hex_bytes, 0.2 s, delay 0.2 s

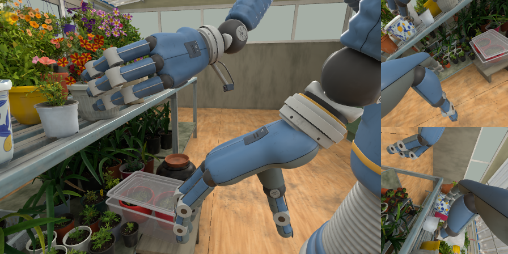R -158 68 466, -91 40 12, -15 -5 -99, 115, tips 27 5 198, 37 146 200, 7 146 200, -22 147 194. L 84 296 332, 0 100 0, 99 0 -16, 154, tips 26 17 196, 37 -167 198, 7 -168 200, -22 -169 194. Camera 712, 0 30 95, 100 1 0

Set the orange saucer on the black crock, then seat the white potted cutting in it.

8067F685E8008008003EC800800800800800800800800800800800800800800800800800800000800800800800800800800800800800800800
